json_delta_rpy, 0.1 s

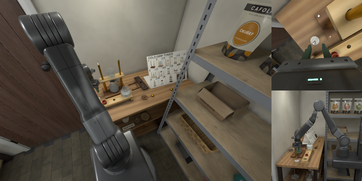R 566 15 834, 12 -7 -99, -48 -88 1, 36. Base. Camera -96 -34 1458, 61 -29 -73, -43 -90 0

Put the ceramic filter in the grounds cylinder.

{"arm": {"position": {"x": 1.3, "y": 2.7, "z": -3.6}, "rotation": {"roll": 0.0, "pitch": -0.1, "yaw": -0.6}}}
